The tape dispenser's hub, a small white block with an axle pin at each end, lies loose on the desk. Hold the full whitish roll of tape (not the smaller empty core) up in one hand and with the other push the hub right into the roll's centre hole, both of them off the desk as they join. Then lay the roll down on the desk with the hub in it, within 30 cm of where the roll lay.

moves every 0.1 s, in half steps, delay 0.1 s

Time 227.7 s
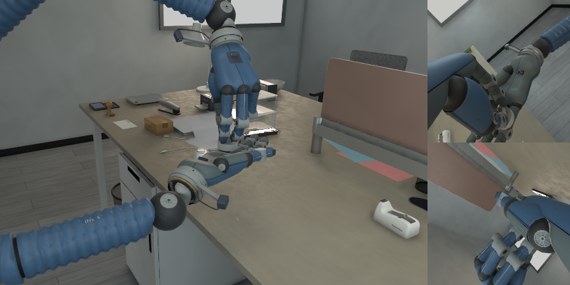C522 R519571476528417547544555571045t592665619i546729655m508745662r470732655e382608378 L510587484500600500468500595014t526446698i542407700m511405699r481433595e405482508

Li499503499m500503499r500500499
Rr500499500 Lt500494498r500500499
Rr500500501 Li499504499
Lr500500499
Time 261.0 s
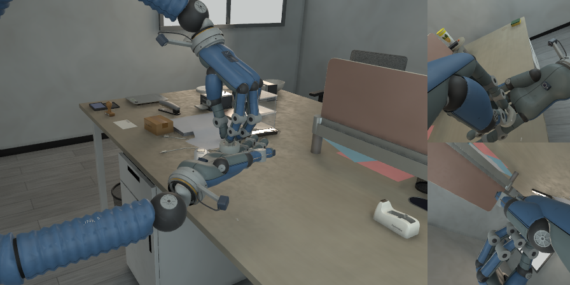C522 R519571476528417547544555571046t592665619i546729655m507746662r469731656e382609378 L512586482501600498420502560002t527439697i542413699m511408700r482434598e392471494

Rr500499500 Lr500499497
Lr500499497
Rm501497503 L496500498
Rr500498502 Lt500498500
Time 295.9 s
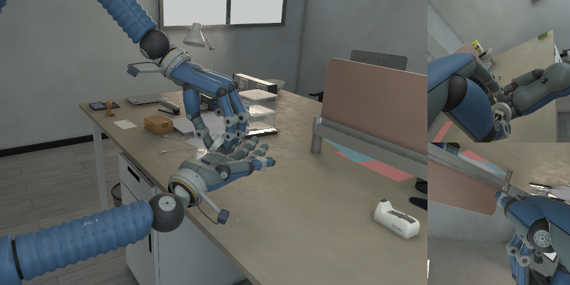C522 R525574472544418538533554578045t592665619i546729655m508745662r470731656e381610378 L507592485527595487415530544039t526464698i541400700m511397699r482435598e384463516

Rr499501498 Lt501489499i500505499m500504499r500499497
Rr499501498 Lt501489499m500504499r500499497
L498496498t501489498i499506499m500505499r500499497
R496496498502500504500r499499501 L498498496502500502500t501490498i499506499m500505499r499498497
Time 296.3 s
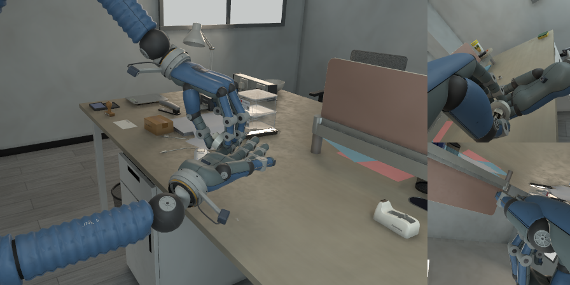C522 R525574472544418538533554578045t592665619i546729655m508745662r470732655e381610378 L507592485527595487415530544033t526460698i542402700m511399699r482434594e384463516

R500500496506500510500 L500496494504500506500
R504504494509500514500 L504494492507500512500i500504499m500503499e520518537
R506508492511500517500 L508492494509500514500t501491499e523518519
R508510492511500519500r498500500 L512492493509500514500r500499499e525516469
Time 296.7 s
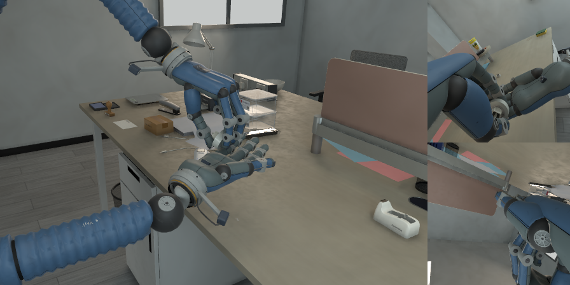C522 R526575472546419536532553578045t592665619i546729655m508745662r470731655e381610377 L507593484523597489414526545027t526457697i541405699m511403698r481432591e384463519

R508512492513500521500 L512492493511500516500i499503499
R508512492515498523500 L512494491513500517500t501490498i499505499m499504499
R508512492515498523500 L510496490513500517500
R506510492513500521500 L506496492513498517500t501491498m500505499
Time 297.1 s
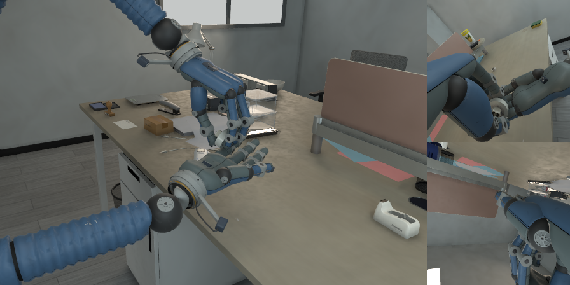C522 R528578470554422532526552582045t592665619i546729655m508745662r469731655e381611377 L509592484514599494413515546025t527455697i541406699m511403699r481431590e386464508

R506508494509500516500 L502494494509498512500m500505499
R500504496r501500500 Li500503499
Lt500493499
L496498500502500500500t500495500i500503500m500504499
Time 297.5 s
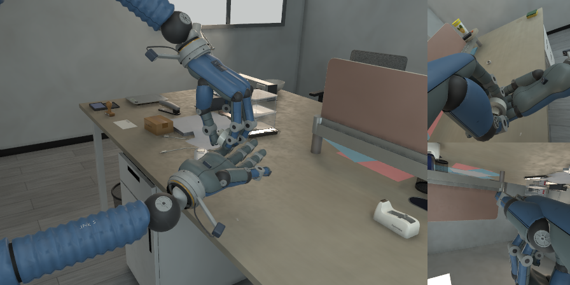C522 R530580469562426527521549585045t592665619i546729655m508745662r468731655e380611376 L509592483506600500412505547020t527453697i541409699m511404699r481431590e388467492

Lt500496500i500502500
Lt500495499i499503500
Lt500494499m500505499
Li499504499
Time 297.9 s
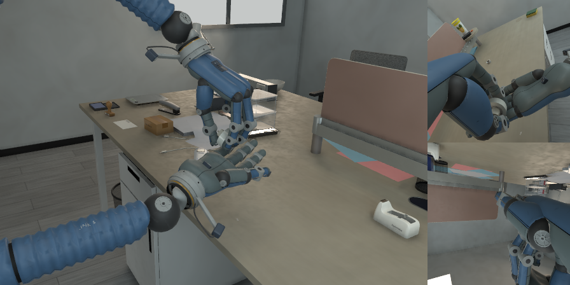C522 R530581469562426527521549585045t592665619i546729655m508745662r469731655e380611376 L509592483505600500412505547021t527453698i542409699m511404699r481431590e388467491

R498494498
R498492498
hold
Rr501499501 Lt500493498m499506498
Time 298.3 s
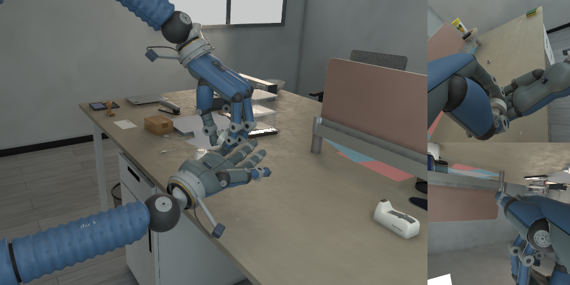C522 R530581469562426527521549585045t592665619i546729655m508745662r469732655e380611376 L509592484505600500412505547020t527453698i541410699m512405700r481431590e388467491

hold
hold
L496478500
L498458500
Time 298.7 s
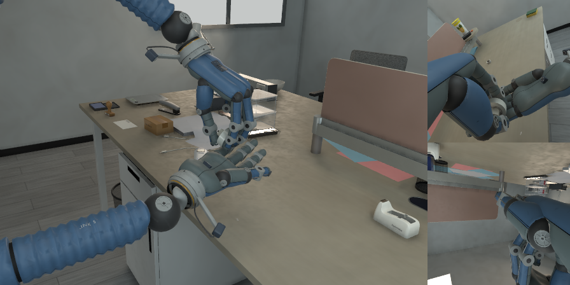C522 R530580469562426527521549585045t592665619i546729655m508745662r470731655e380611376 L509592484506600500412505547019t527453697i541410699m511405700r481431590e388467491

L504432508e501504482
Rr499500500 L511420519500498502500t500492499i500504499e505508484
L526426545500498504500t500493499e524520499
R496496500498500498500 L541440566500498504500t500492499e545534514
